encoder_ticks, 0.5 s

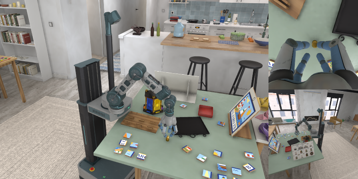R joints 31 -46 30 105 0 45 14, 578 9 869, 0 0 -100, 100 0 0, 38, tips 0 -28 157, 29 0 157, 0 29 158, -29 0 158. Torso joints 587. Base. Camera 1040 -1070 1801, -51 73 -45, 82 57 0
2406,1530,2387,3246,2046,2561,2210,38,0,-28,157,29,0,157,0,29,158,-29,0,158,587,0,0,2048

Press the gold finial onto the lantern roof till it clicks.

2399,1531,2412,3245,2048,2536,2215,38,0,-28,157,29,0,157,0,29,158,-29,0,158,587,0,0,2048
